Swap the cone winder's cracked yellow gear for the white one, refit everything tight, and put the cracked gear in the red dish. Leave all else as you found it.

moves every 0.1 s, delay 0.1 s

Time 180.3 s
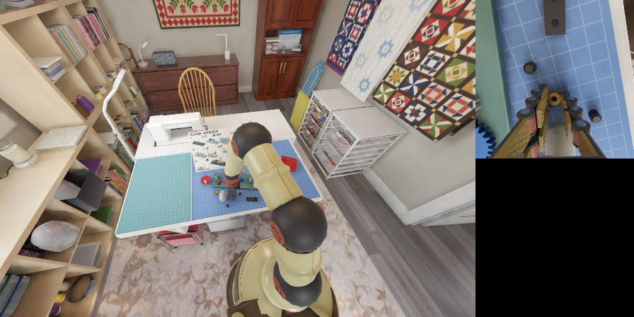C550 R498741367500600500492500400017e515579325

R502480510
R503476521
R505476532
R505478540
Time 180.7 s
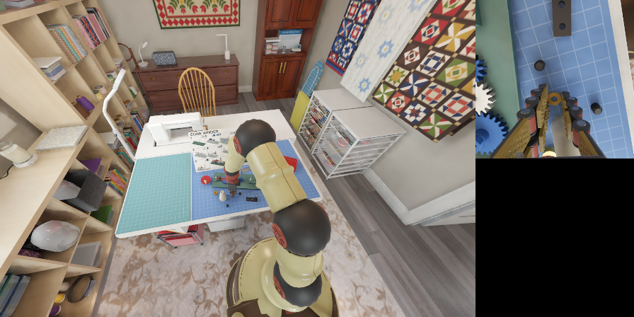C550 R498734371500600500492500400017e517575324

R506481544
R506486543
R506492540
R504499531
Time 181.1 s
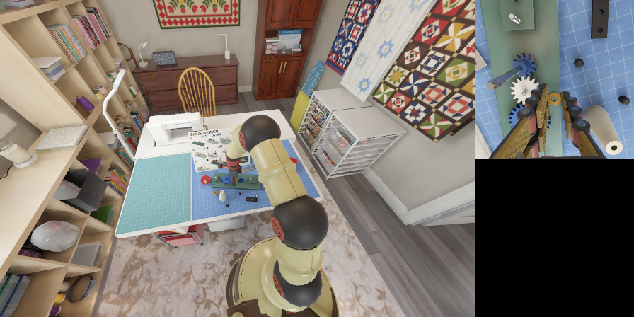C550 R500726388500600499492499400017e520575328

R503506520
R502508509
hold
hold
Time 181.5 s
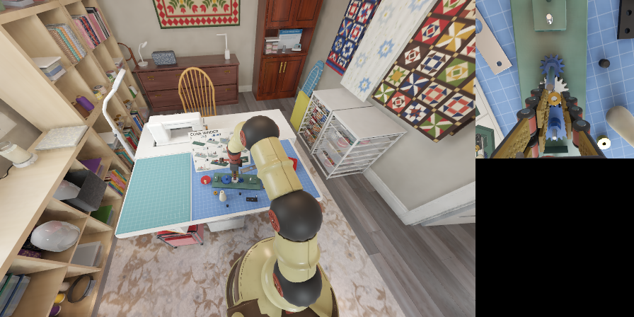C551 R501727397500600499492499400017e521579332

hold
hold
hold
R501502500500501500500
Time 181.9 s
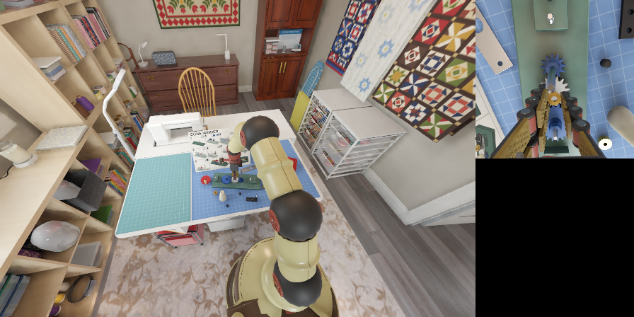C550 R501727398500600500492500400017e521579333

R501503499
R501504499
R501505499
R501506499
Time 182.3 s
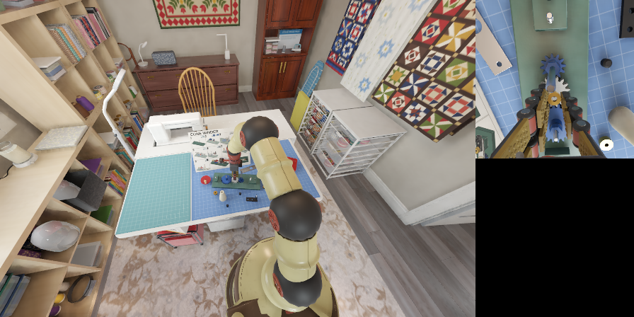C550 R501728398500600500491500400017e521580333

R501506499
R501506500
R501506500
R501507499
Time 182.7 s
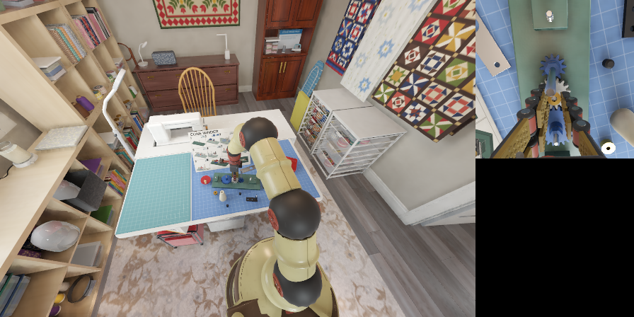C550 R501730398500600500491500400017e521581334

R501506499
R501505499
R501504499
R501503499
